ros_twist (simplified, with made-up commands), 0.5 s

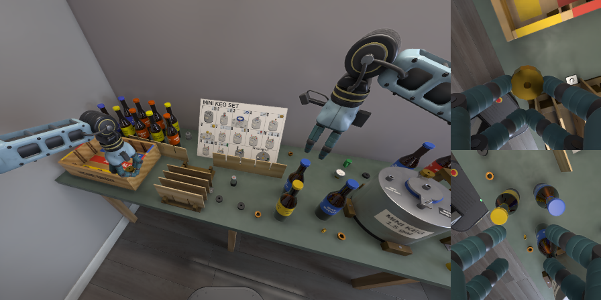R 447 -253 1071, 0 0 -100, 76 -65 0, 35, tips 18 -26 131, 19 26 131, -19 26 131, -19 -26 131. L 509 357 880, 1 0 -100, 83 -56 1, 22, tips 18 20 130, 19 -18 130, -19 -5 130, -19 5 130. Base. Head 0 45. Camera 135 0 1370, 70 0 -71, 0 -100 0

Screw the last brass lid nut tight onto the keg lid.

right_twist: {linear: {x: 0.000, y: 0.000, z: 0.000}, angular: {x: 0.00, y: 0.00, z: 0.00}}
right_gripper: {position: 0.035}
right_thumb: {thumb_x: 0.000, thumb_y: 0.000, thumb_z: 0.000}
right_index: {index_x: 0.000, index_y: 0.000, index_z: 0.000}
right_middle: {middle_x: 0.000, middle_y: 0.000, middle_z: 0.000}
right_ring: {ring_x: 0.000, ring_y: 0.000, ring_z: 0.000}
left_twist: {linear: {x: 0.000, y: -0.002, z: 0.021}, angular: {x: 0.00, y: 0.00, z: 0.00}}
left_gripper: {position: 0.007}
left_thumb: {thumb_x: 0.000, thumb_y: 0.000, thumb_z: 0.000}
left_index: {index_x: 0.000, index_y: 0.000, index_z: 0.000}
left_middle: {middle_x: 0.000, middle_y: 0.000, middle_z: 0.000}
left_ring: {ring_x: 0.000, ring_y: 0.000, ring_z: 0.000}
cmd_vel: {linear: {x: 0.000, y: 0.000}, angular: {z: 0.000}}
head: {pan: 0.00, tilt: 0.00}
